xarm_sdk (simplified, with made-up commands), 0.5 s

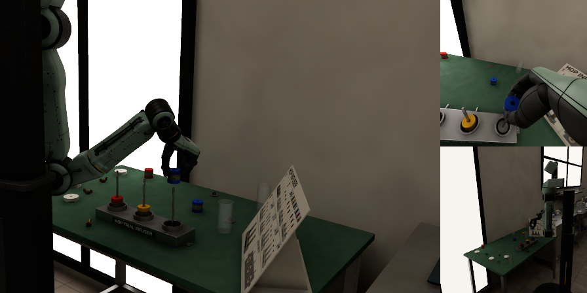R 339 -282 236, 21 29 -93, 82 -58 0, 34, tips 20 28 149, 31 79 150, 8 81 150, -13 52 68. Base. Camera -1021 -810 660, 94 26 -23, 28 -96 5
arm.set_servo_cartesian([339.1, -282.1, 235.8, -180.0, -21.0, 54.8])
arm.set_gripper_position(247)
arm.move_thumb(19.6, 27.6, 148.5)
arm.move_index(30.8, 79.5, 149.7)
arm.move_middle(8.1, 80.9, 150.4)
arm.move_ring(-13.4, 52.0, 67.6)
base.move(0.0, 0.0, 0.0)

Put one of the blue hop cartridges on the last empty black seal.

arm.set_servo_cartesian([337.8, -282.7, 228.6, -179.8, -20.5, 54.6])
arm.set_gripper_position(140)
arm.move_thumb(19.6, 41.0, 146.1)
arm.move_index(29.8, 74.0, 148.8)
arm.move_middle(8.1, 72.4, 147.4)
arm.move_ring(-13.3, 51.4, 67.6)
